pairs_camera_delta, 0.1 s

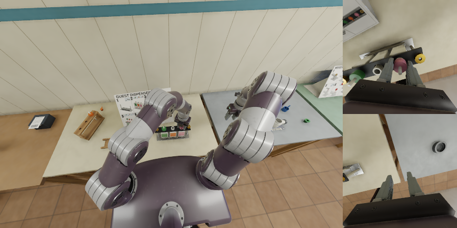R 391 24 761, 0 57 82, 100 -2 2, 38. L 74 91 819, 0 57 82, 91 33 -23, 35. Base. Camera 1710, 0 -57 -82

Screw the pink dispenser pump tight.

R: position x=+0 y=+0 z=-1 | L: position x=+0 y=-1 z=-4 rotation rx=+0.0 ry=-0.1 rz=+0.0 grip=+12 | base forward=+0 left=+0 turn_left=+0.0
